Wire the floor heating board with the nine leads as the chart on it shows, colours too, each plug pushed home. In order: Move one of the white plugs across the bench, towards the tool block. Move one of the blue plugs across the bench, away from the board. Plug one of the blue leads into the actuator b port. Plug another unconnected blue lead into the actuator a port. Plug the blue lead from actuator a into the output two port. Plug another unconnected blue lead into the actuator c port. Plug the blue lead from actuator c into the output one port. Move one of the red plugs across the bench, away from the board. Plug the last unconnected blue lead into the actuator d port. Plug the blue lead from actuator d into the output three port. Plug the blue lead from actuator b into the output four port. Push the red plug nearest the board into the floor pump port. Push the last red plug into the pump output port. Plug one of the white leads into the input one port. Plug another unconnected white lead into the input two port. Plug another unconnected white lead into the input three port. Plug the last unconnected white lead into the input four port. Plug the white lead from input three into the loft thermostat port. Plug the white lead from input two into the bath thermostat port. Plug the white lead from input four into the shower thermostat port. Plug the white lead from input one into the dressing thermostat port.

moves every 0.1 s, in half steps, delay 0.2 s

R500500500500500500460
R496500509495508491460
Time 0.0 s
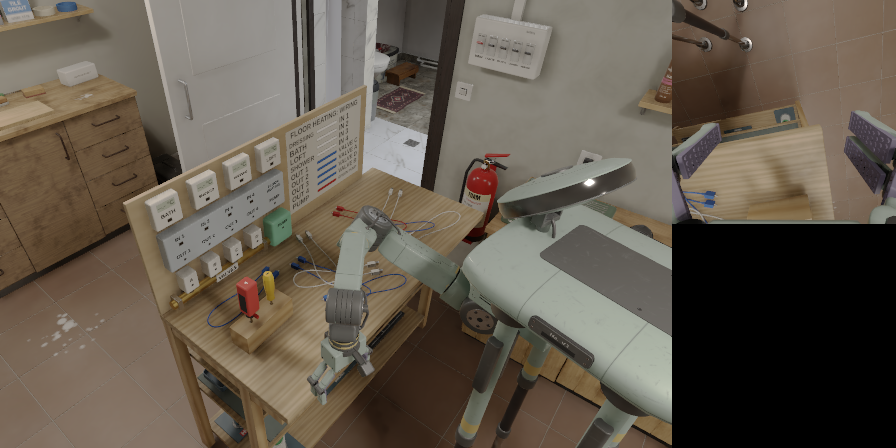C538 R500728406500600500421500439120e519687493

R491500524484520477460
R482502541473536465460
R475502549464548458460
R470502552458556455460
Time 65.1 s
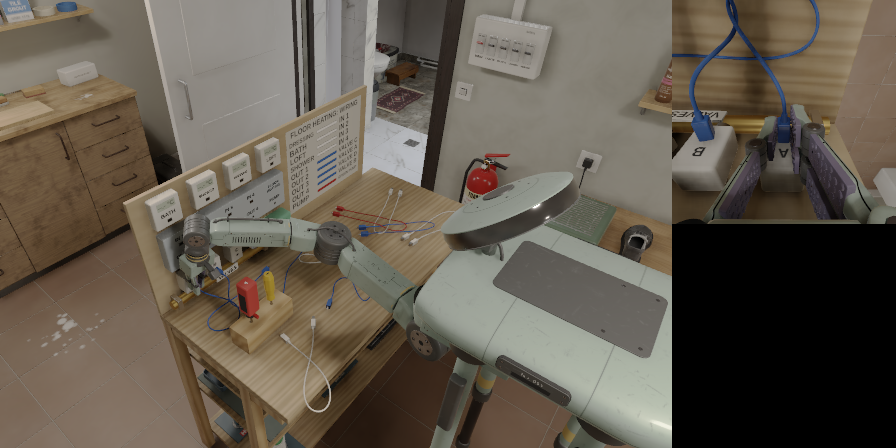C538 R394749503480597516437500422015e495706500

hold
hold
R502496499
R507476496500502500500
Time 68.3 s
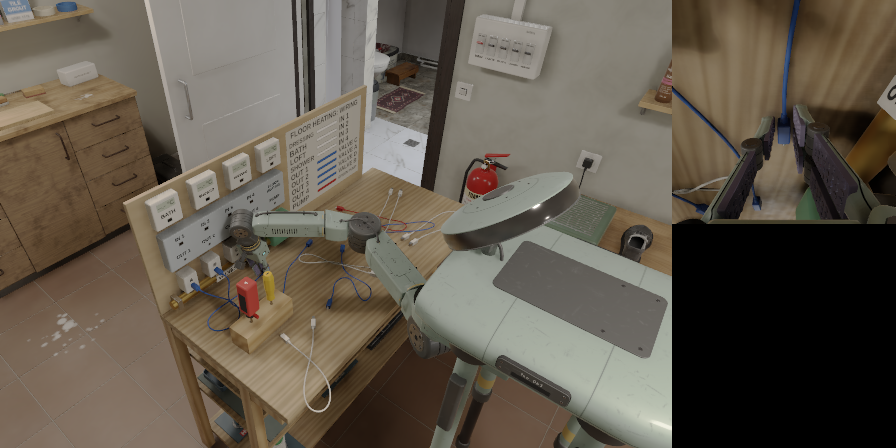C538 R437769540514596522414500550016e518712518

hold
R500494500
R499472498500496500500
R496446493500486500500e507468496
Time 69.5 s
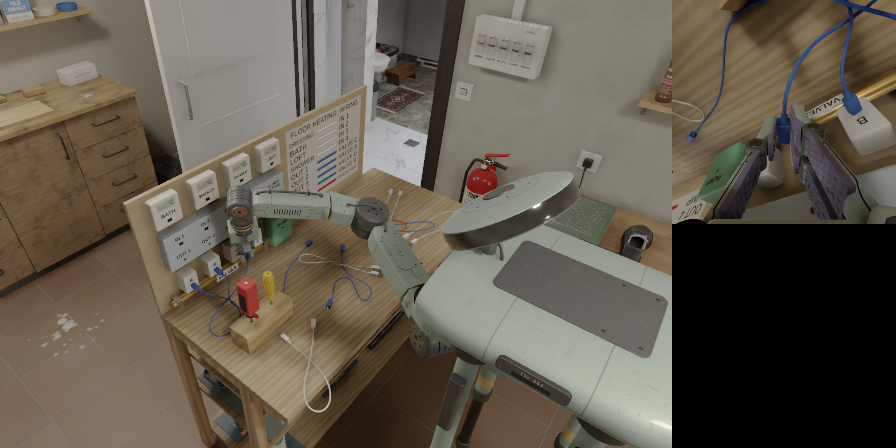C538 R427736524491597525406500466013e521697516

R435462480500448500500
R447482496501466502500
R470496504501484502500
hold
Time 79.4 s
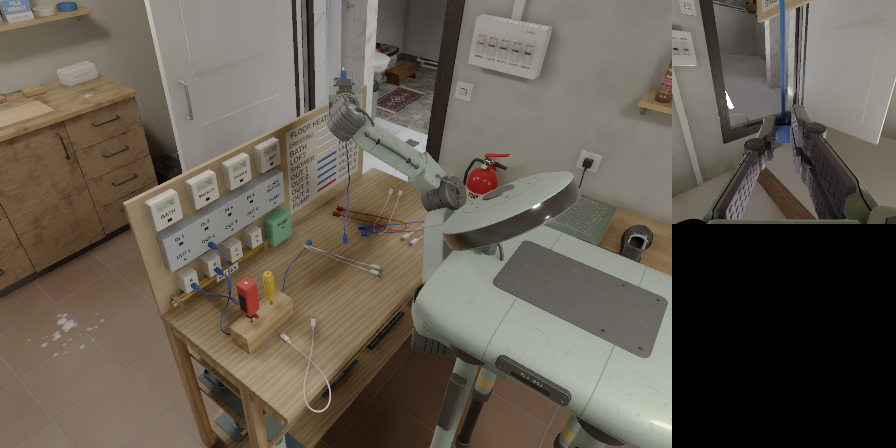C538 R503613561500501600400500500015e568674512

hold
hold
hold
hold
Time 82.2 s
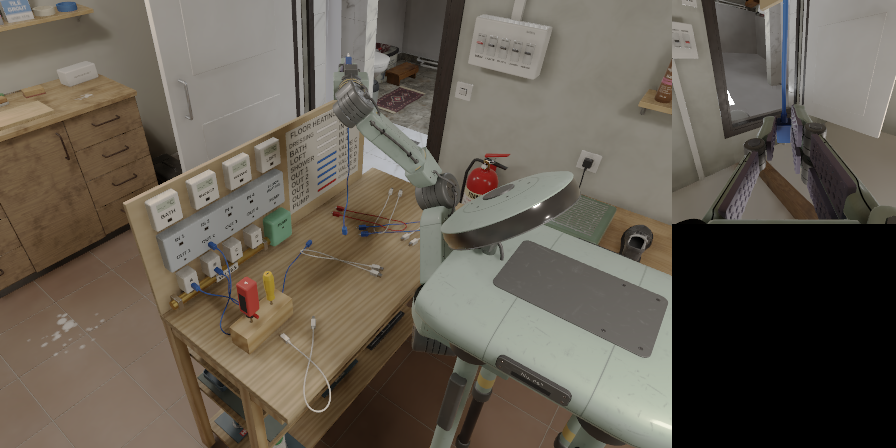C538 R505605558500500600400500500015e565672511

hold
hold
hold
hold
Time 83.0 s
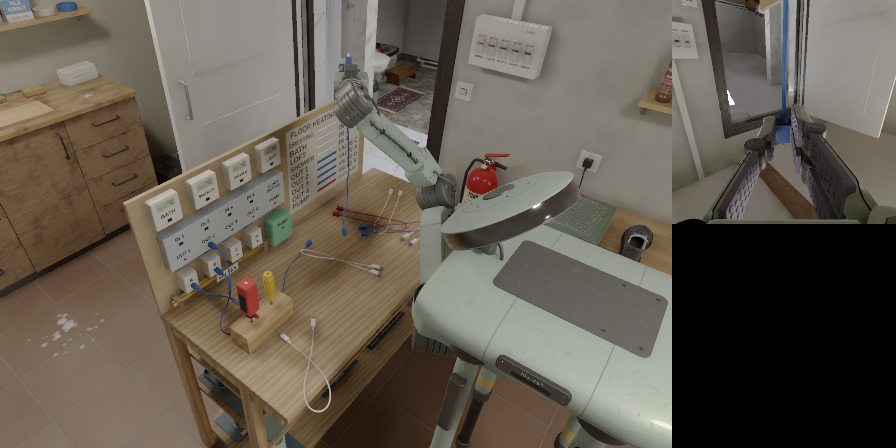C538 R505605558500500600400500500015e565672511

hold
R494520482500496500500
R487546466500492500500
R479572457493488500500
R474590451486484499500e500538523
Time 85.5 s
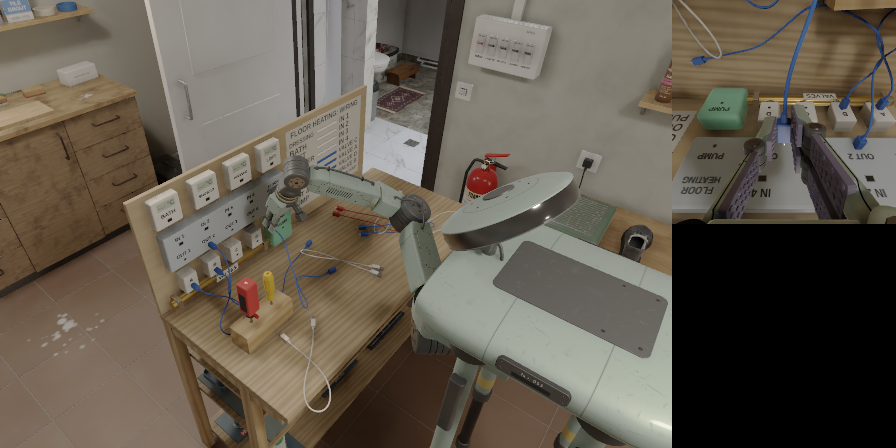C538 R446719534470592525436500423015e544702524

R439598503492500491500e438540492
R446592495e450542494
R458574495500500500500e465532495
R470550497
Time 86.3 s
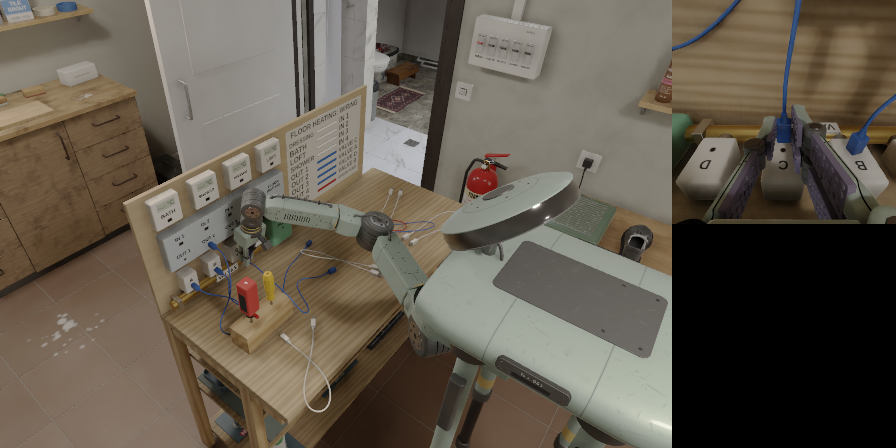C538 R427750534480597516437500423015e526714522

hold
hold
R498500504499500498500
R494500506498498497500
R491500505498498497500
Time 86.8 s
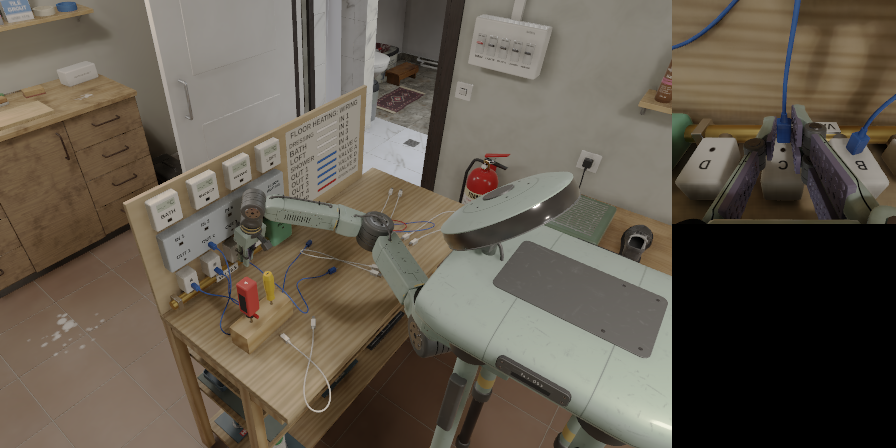C538 R427750534480597516436500423015e526714522

R491500505
R492500507
R492500507
R492500507
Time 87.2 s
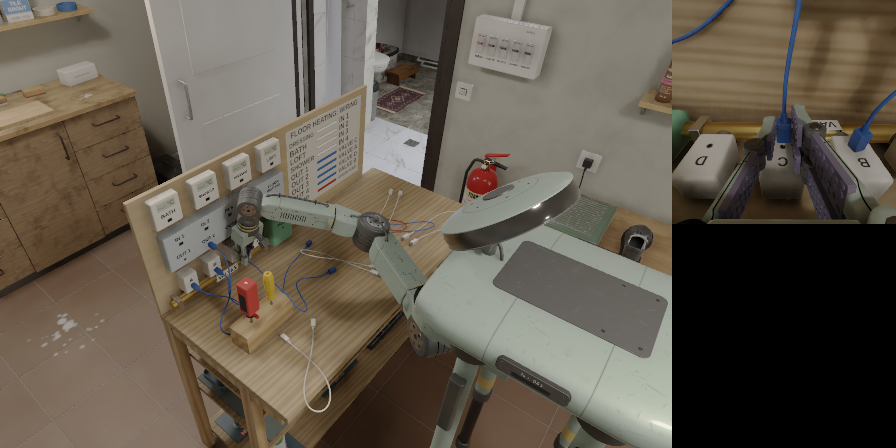C538 R425750536482597515437500422015e524713521

R490500506
R491500508
R491500508
R490500511
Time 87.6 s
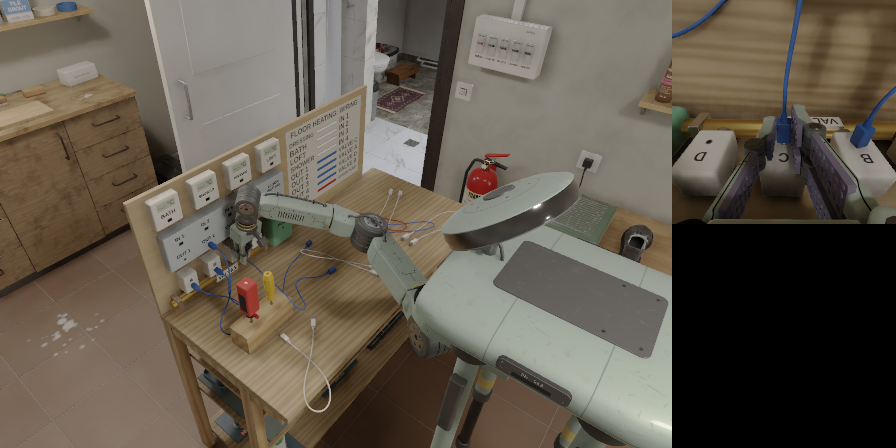C538 R424750537482597515437500422015e522713520

R488500512
R488500512
hold
R494500506
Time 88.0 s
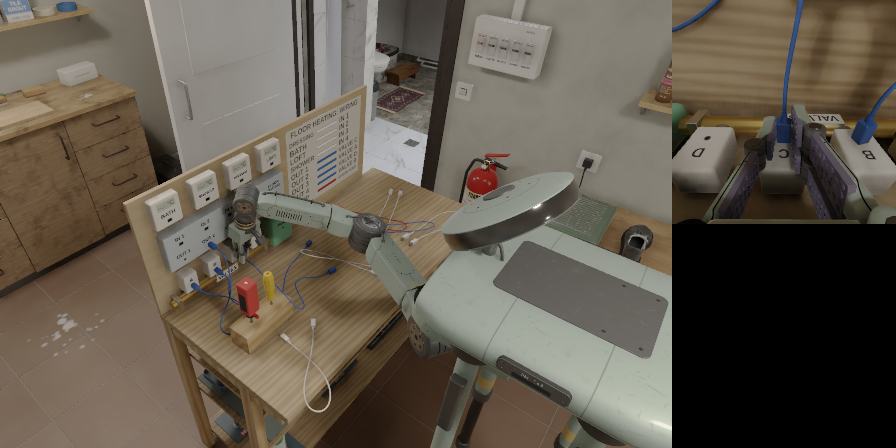C538 R423750538483597514437500422015e520713519

R495500503
R498502501
R499502498
hold
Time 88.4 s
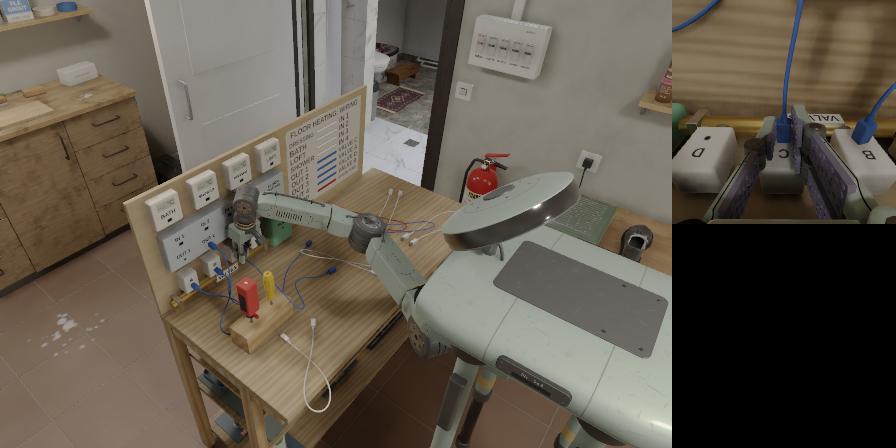C538 R423750538482597515437500422015e521713519

hold
R498500501
R498500501500500500512
hold
hold
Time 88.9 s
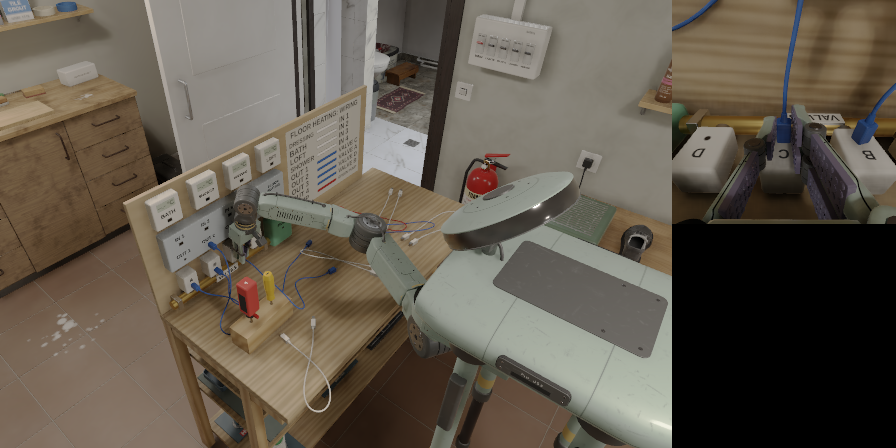C538 R423750538482597515437500422015e521713519

hold
R502496499
R510476497500504500500
R526456494500512500500
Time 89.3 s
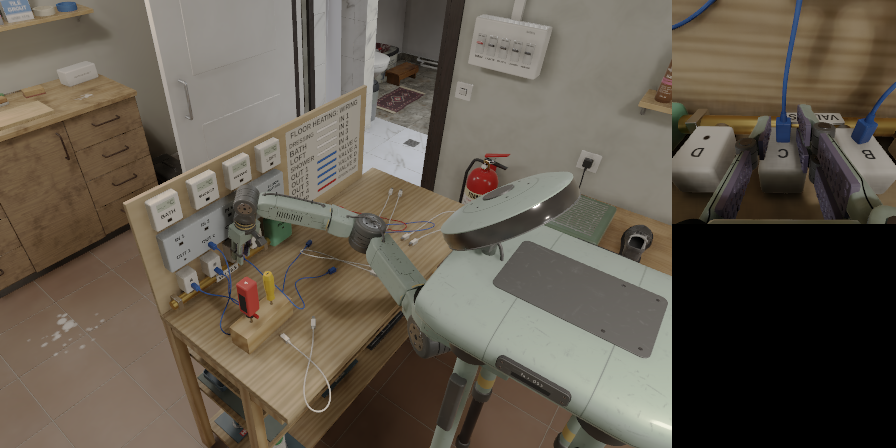C538 R422750538482597515437500422027e521713519

R562458496500534500500e546474515
R593472501500556500500e576480523
R614492505500578500500e588480523
R619506509500592500500e588470516
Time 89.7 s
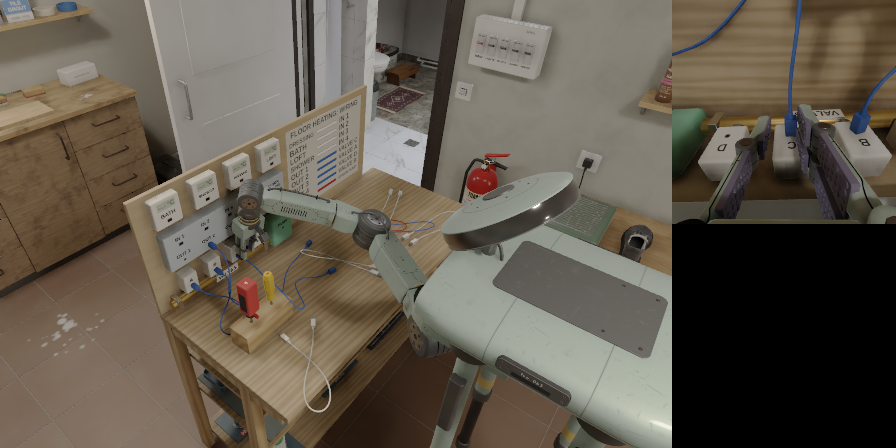C538 R429743537483597518428500431027e526710521

R622516510500600500500e586448505
R619524509499602498500e576456500
R622532510499608498500e568482502
R619540509499604498500e566484498
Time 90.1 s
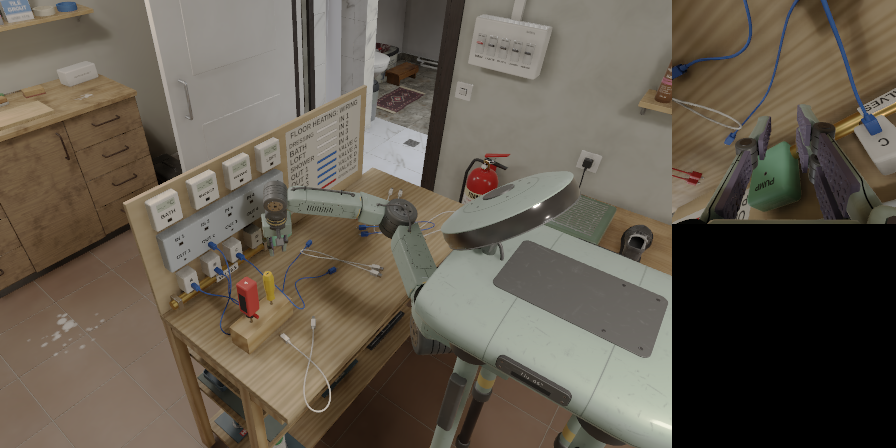C538 R458744539499597526400499499027e549700525

R612548509499594498500e568478493
R602552508499580498500e564492495
R575552505499558498500e548510500
R548544502499534498500
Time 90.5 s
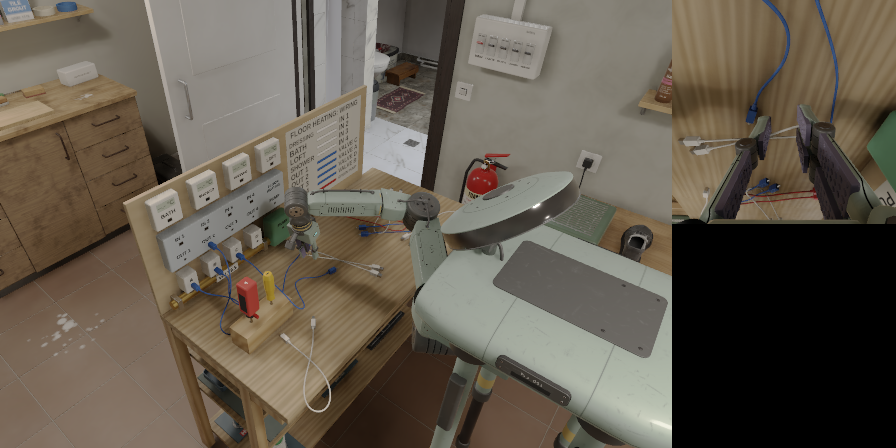C538 R480751540515597521420499561027e561698524

R523526500499516498500
R507508500
hold
hold
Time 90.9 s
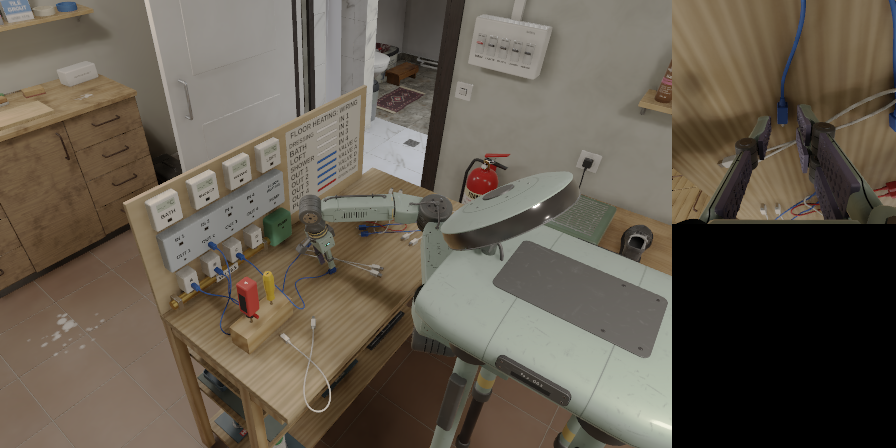C538 R492760541521597516442499582027e569700524

R503522501
R503540501500498500500
R502540499
R500528500
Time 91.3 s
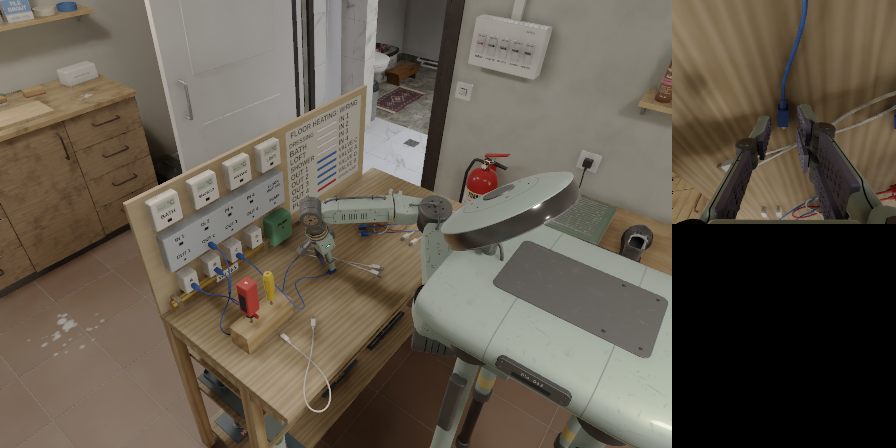C538 R492764541521596515442500582027e569701525

R500516500
R500510500500500500473
hold
hold
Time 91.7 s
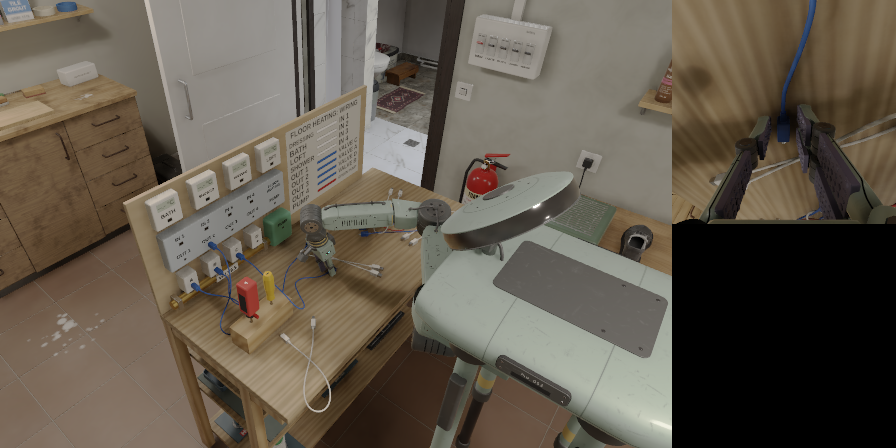C538 R492769541521597516442500581027e569705525

hold
hold
hold
R500496500
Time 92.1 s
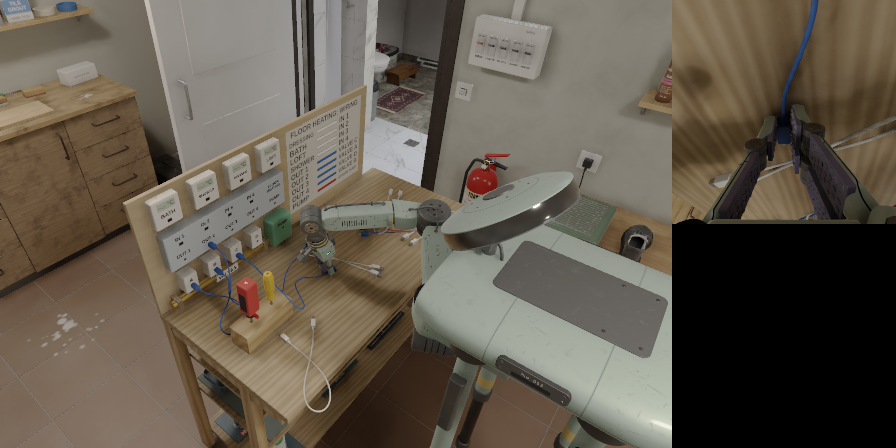C538 R492769541521597516442500581014e569705525

R496472500500498500500e495480496
R484444500500492500500e487468494
R454424497498480501500e465466495
R427420494500466500500e440466496
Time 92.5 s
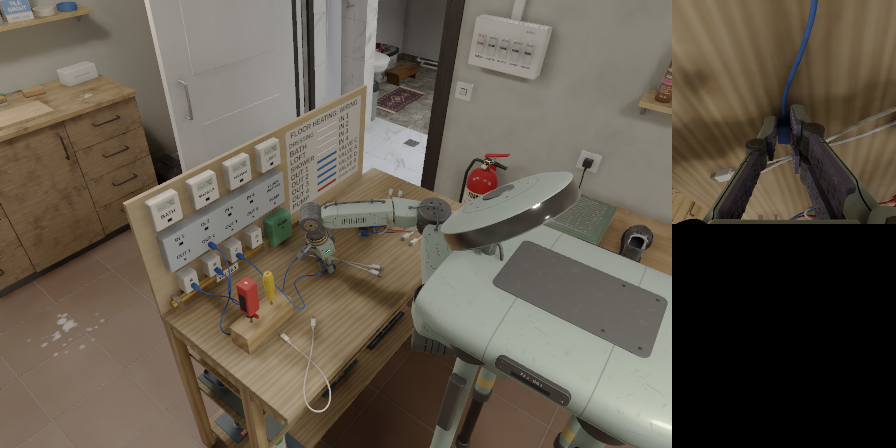C538 R491765542521597516440500580013e569704525

R410420488501456497500e424466493
R401422481500448500500e422470490
R401426472500442500500e425474486
R404430466501438502500e430476483
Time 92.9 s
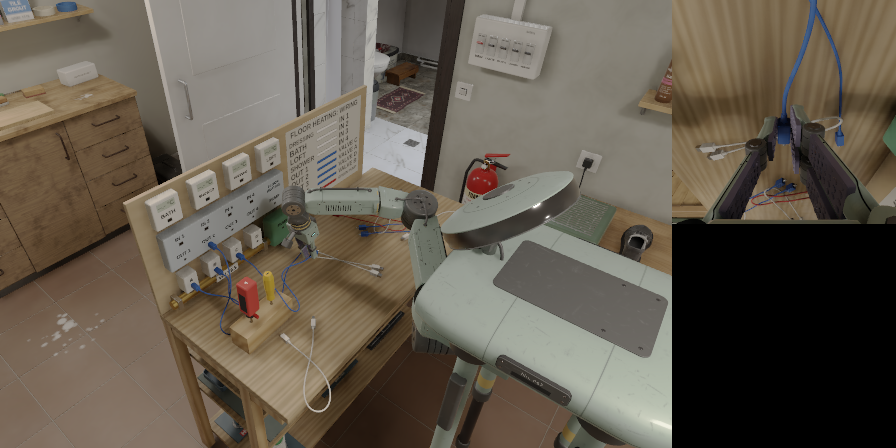C538 R475748539516597520421501561013e557696524

R402434460501436502500e431478480
R400438452501432502500e430482479
R399446446501432502500e430486476
R399454441501432502500e427490473
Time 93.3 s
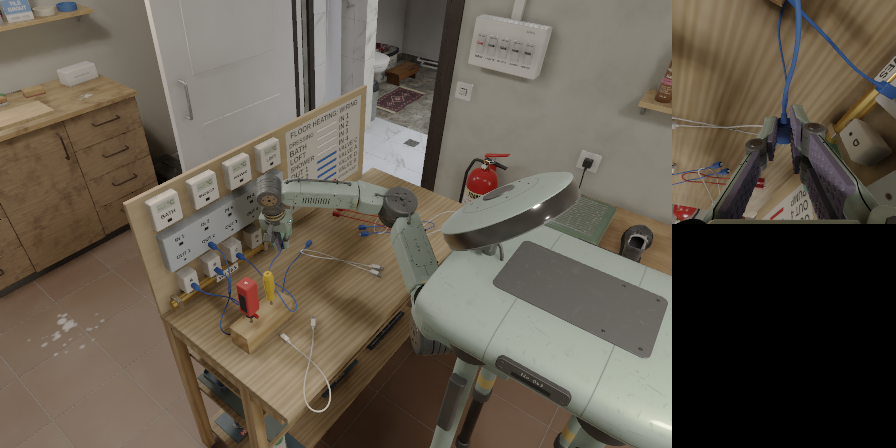C538 R450731530503597525401500511013e537690519

R397462438501432502500e425494470
R395470436501434502500e424498465
R393482432500438500500e420504459
R393492432500444500500e417508453
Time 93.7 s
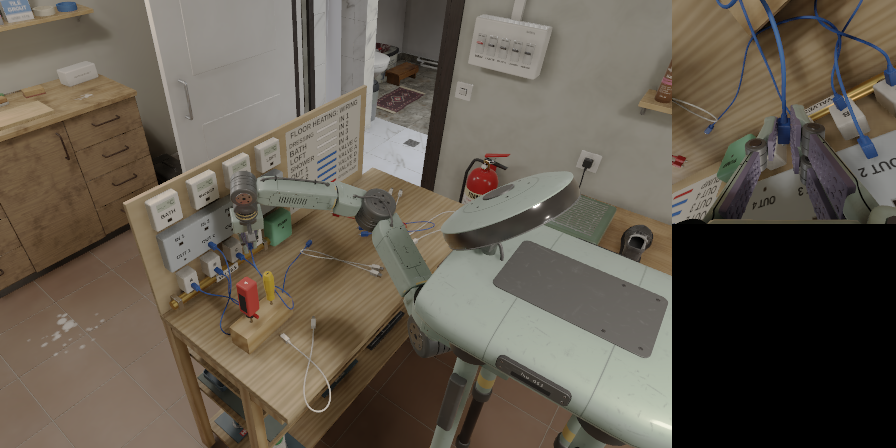C538 R431723518492597524406500467013e524688514

R396504440501452502500e420514450
R397512447501456502500e424518445
R415520466501468502500
R442520488501482502500
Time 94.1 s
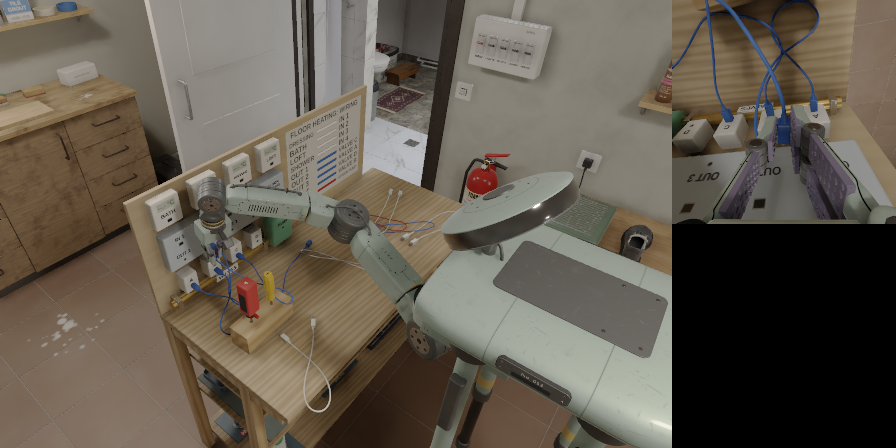C538 R407721504483597518427500432013e505690503

R472512500
R492506502
R499502503501500502500
hold
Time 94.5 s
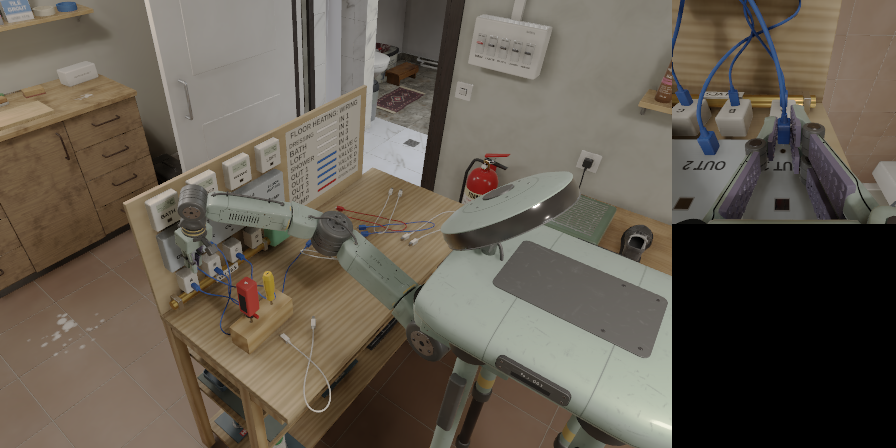C538 R397724500481597517436500423013e494693494

hold
hold
hold
hold
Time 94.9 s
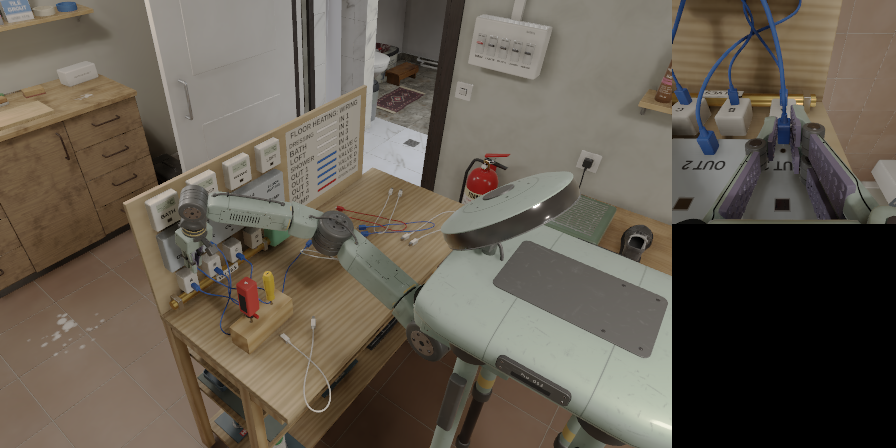C538 R397724500480597517436500423013e495693495

R497500502499498498500
R494500506
R491500505497498499500
R491500505
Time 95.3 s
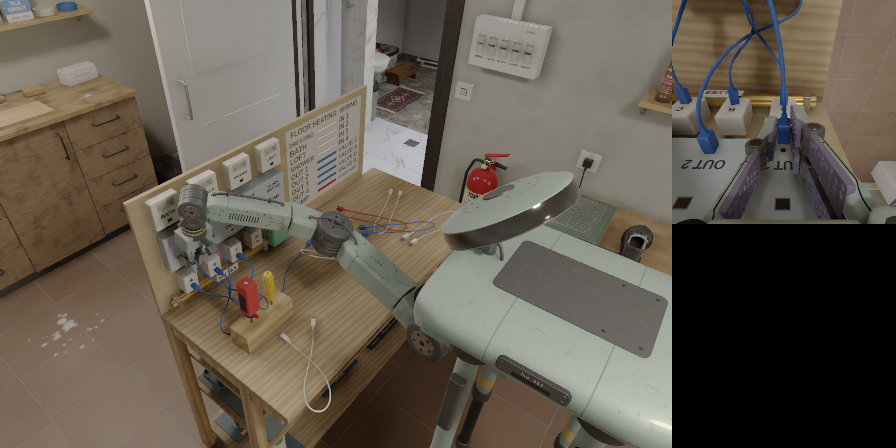C538 R396725501481597516437500422013e494693493

R492498507
R492500507
R492500507
R491500505
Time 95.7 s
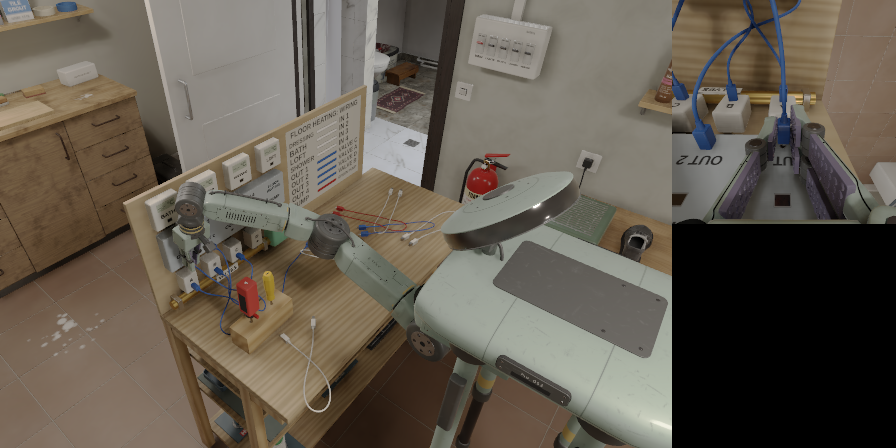C538 R395724502481597515437500422013e492694491

R491502508
R490502511
R491502512
R489502513
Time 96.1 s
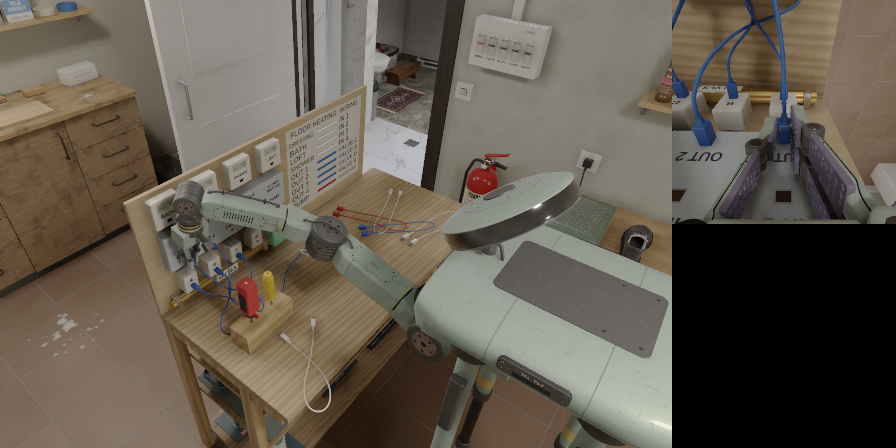C538 R394724503482597514437500422013e490694489

R490502515
R492502514
R494502510
R494502506
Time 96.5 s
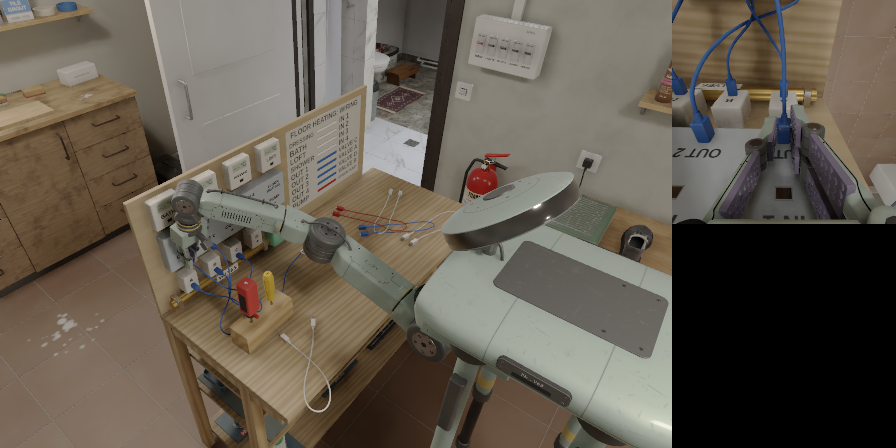C538 R393724504482597514438499422013e489694488

R496502500
R497502499
R499502498
hold
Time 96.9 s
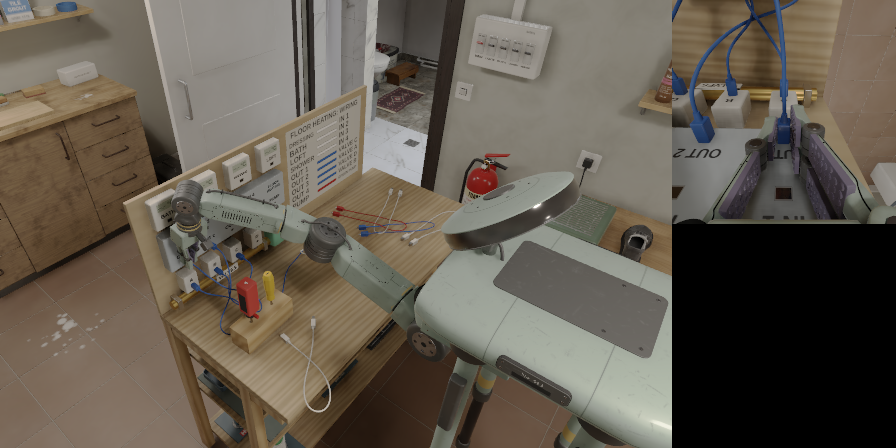C538 R393724504481597515437500422013e489694489

hold
R498500501
R498500501500500500514
hold
